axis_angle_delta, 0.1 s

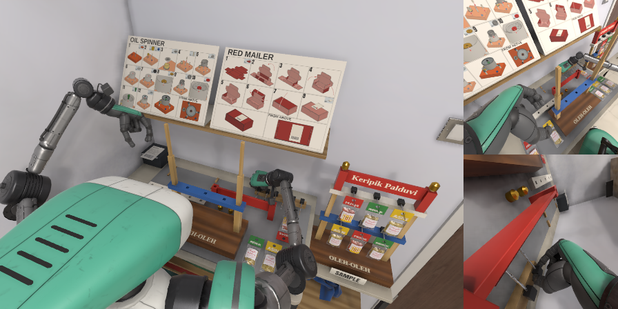R 690 -263 45, 48 -12 -87, 25 97 0, 5, tips 15 31 124, 16 59 126, 6 44 72, -10 40 64, -21 39 58. L 493 164 396, -30 -29 -91, -85 51 12, 44, tips 15 -17 125, 23 -77 126, 6 -76 126, -10 -40 66, -21 -39 60. Base. Camera -146 -213 841, 80 8 -59, 12 -99 3

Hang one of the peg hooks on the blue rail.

right position: 0.0 0.0 0.0; gripper: 0.0; thumb: 0.2 1.7 -0.5; index: 0.3 -1.8 -0.7; middle: 0.0 0.0 -0.3; ring: 0.0 0.0 -0.3; little: 0.1 0.0 -0.2
left position: 0.0 0.0 0.0; gripper: 4.4; thumb: 0.0 0.0 0.0; index: 0.0 0.0 0.0; middle: 0.0 0.0 0.0; ring: 0.0 0.0 0.0; little: 0.0 0.0 0.0
base: 0.0 0.0 0.0
